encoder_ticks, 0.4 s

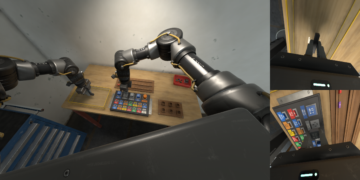R joints 89 3 -112 86 -68 1 -74, 511 -43 68, 0 0 -100, 92 -40 0, 27. L joints 91 22 -126 78 -55 8 35, 583 250 35, 0 0 -100, 92 -39 0, 13. Torso joints 881. Base. Head -14 56. Camera 120 -16 655, 54 -14 -83, -24 -97 0
3066,2086,772,3022,1277,2063,1205,27,3089,2298,610,2936,1421,2141,2447,13,881,0,0,2048,1888,2684

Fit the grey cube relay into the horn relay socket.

3028,2058,749,2954,1304,2051,1172,1,3090,2299,611,2939,1421,2141,2448,0,882,0,0,2048,1889,2684
